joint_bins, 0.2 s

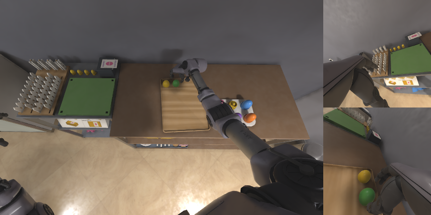R joints 33 17 54 38 -59 -42, 627 -381 72, 0 0 -100, 90 43 0, 59, tips 15 10 124, 24 84 125, 5 84 125, -11 41 66, -27 37 59. L joints 37 28 99 28 -97 4, 594 426 366, 0 0 -100, -100 0 0, 96, tips 15 12 123, 26 -105 124, 5 -106 125, -16 -106 122, -40 -102 103. Torso joints 662. Camera 210 -28 851, 33 -19 -92, -49 -87 0

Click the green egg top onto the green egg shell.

135 126 104 132 142 115 157 128 128 128 128 128 128 128 128 128 128 128 128 128 128 128 128 128 128 128 128 128 255 128 128 128 128 128 128 128 128 128 128 128 128 128 128 128 128
